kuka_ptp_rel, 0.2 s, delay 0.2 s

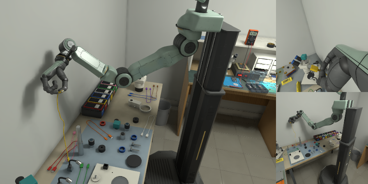R joints -9 56 74 50 -96 14, 730 314 1230, -37 61 -71, 85 53 1, 0, tips 22 46 129, 25 63 131, 8 52 80, -13 50 72. Torso joints 665. Base. Camera 472 1134 1745, -10 -85 -52, -99 8 6

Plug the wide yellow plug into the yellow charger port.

PTP_REL {A1 -0.32, A2 2.84, A3 -0.69, A4 0.11, A5 -0.79, A6 2.94}
